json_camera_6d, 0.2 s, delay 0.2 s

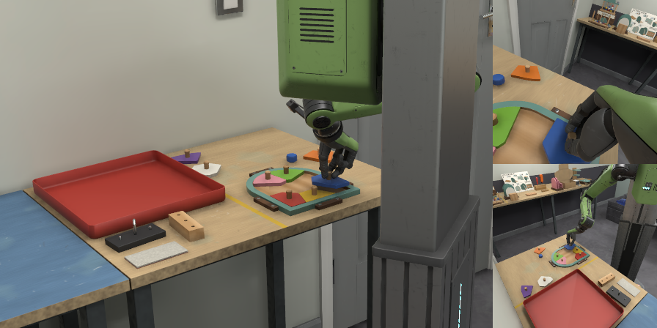R 193 18 1902, -18 84 52, 78 -20 59, 7, tips 15 35 124, 24 57 126, 6 56 126, -10 41 62. Base. Camera 727, -4 -94 -34
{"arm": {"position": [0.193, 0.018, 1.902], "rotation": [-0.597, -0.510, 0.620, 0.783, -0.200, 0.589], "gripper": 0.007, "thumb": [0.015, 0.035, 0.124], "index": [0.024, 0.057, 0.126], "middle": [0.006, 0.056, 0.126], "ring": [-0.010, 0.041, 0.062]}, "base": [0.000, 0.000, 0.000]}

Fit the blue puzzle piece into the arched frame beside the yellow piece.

{"arm": {"position": [0.192, 0.024, 1.905], "rotation": [-0.605, -0.478, 0.637, 0.783, -0.215, 0.583], "gripper": 0.000, "thumb": [0.016, 0.039, 0.123], "index": [0.023, 0.054, 0.124], "middle": [0.006, 0.055, 0.125], "ring": [-0.010, 0.041, 0.062]}, "base": [0.000, 0.000, 0.000]}
